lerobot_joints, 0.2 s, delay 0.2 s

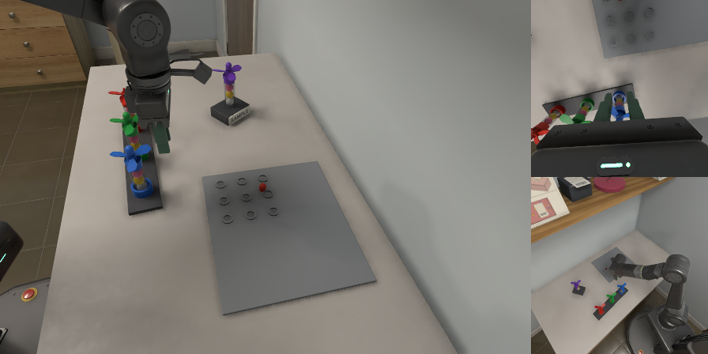R joints -37 31 87 0 62 26, 475 236 153, -1 0 -100, 21 -98 0, 26. Torso joints 400. Base. Camera 670 -244 573, 1 69 -72, 100 4 5
{"j1.pos": -37.5, "j2.pos": 31.4, "j3.pos": 87.2, "j4.pos": 0.0, "j5.pos": 61.7, "j6.pos": 25.5, "grip.pos": 24, "t1.pos": 399.8, "forward.pos": 0.0, "left.pos": 0.0, "turn_left.pos": 0.0}

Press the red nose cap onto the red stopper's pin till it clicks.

{"j1.pos": -32.3, "j2.pos": 43.9, "j3.pos": 72.7, "j4.pos": 0.1, "j5.pos": 63.4, "j6.pos": 20.3, "grip.pos": 24, "t1.pos": 399.8, "forward.pos": -0.2, "left.pos": 0.1, "turn_left.pos": 0.0}
